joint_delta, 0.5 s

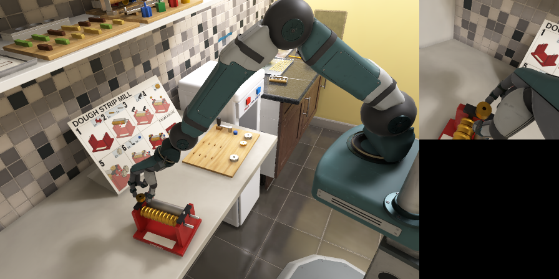R joints -43 43 100 -6 36, 513 463 986, -10 39 -92, 97 26 0, 20, tips 15 22 124, 15 72 125, 6 44 71. Torso joints 722. Base. Camera -51 699 1585, 59 -55 -59, -72 -69 -8

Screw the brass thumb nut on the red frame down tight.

R484513422621180499t500500500i500499500m500500503 B500500500
